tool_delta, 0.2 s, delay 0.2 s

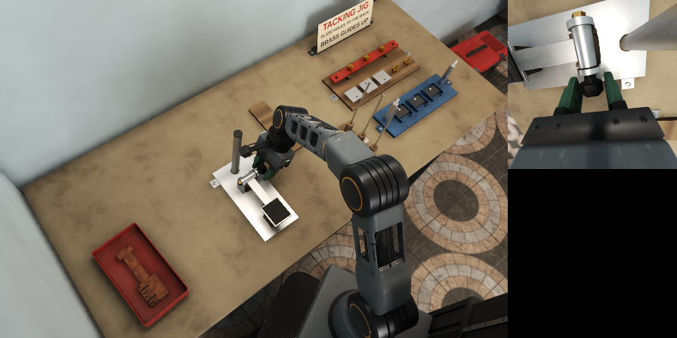R 110 1038 552, -26 93 -25, -61 4 79, 38. Base. Camera 1088, 7 88 47, 100 -8 0

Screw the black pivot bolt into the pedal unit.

R499503498459500485462 B500500500
